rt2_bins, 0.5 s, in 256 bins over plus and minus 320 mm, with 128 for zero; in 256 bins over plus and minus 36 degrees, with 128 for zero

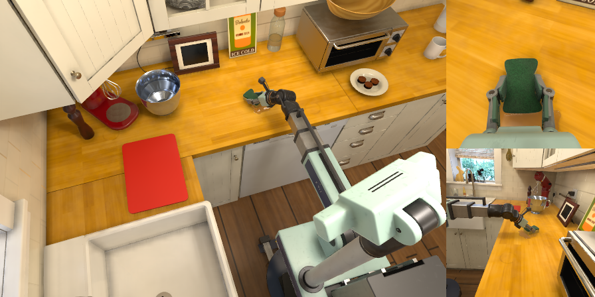R 815 95 939, 67 37 -64, 49 -87 1, 50. Base. Camera -110 504 2097, 50 -13 -86, -27 -96 -1

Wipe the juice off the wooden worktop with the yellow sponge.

0 106 133 128 129 128 127 128 128 128 128
